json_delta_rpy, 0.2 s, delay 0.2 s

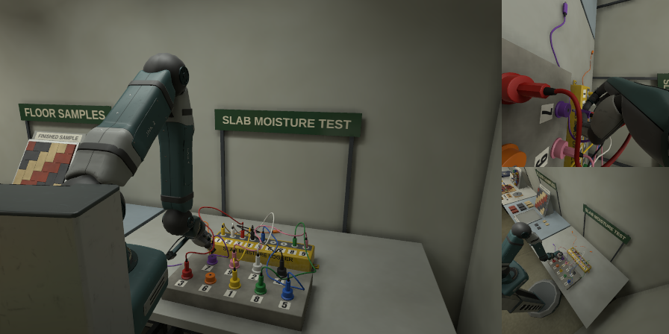R 494 -115 95, 33 -56 -76, 89 45 5, 2, tips 18 34 108, 18 56 109, 7 45 63. Base. Camera -420 -315 597, 96 9 -25, 9 -100 0

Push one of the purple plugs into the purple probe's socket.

{"arm": {"position": {"x": 0.0, "y": 0.4, "z": -0.4}, "rotation": {"roll": -1.9, "pitch": -0.5, "yaw": 1.0}, "grip": 0.00}}
